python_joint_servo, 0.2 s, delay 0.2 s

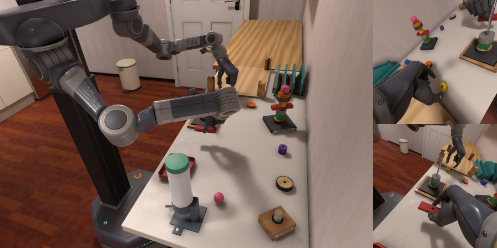R joints 14 67 -69 50 101 -90 -56, 492 -18 69, -37 -3 -93, -7 100 0, 9, tips 15 29 124, 15 60 126, 7 45 64, -10 42 57, -22 41 51. L joints 77 52 -74 91 74 -72 -19, 485 311 60, -8 -17 -98, -91 43 0, 29, tips 15 -16 124, 15 -77 125, 6 -44 74, -10 -41 66, -22 -39 59. Torso joints 601. Base. Camera 719 -700 609, -33 74 -59, 93 36 -8
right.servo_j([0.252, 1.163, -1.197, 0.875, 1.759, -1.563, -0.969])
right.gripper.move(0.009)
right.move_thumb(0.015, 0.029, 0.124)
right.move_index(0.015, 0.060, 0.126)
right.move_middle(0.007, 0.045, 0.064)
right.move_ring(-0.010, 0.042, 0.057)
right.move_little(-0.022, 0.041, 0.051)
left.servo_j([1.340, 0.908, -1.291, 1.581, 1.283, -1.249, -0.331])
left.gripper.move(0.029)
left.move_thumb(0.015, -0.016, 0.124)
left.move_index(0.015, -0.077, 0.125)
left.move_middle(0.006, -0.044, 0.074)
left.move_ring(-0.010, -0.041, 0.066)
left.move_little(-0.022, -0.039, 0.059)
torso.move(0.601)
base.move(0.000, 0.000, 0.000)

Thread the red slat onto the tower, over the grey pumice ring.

right.servo_j([0.367, 1.255, -1.149, 1.185, 1.759, -1.469, -0.480])
right.gripper.move(0.000)
right.move_thumb(0.016, 0.043, 0.120)
right.move_index(0.018, 0.046, 0.121)
right.move_ring(-0.010, 0.042, 0.056)
right.move_little(-0.021, 0.041, 0.051)
left.servo_j([1.339, 0.910, -1.289, 1.581, 1.284, -1.251, -0.329])
left.move_index(0.014, -0.077, 0.125)
left.move_middle(0.006, -0.044, 0.073)
left.move_little(-0.021, -0.039, 0.059)
torso.move(0.600)
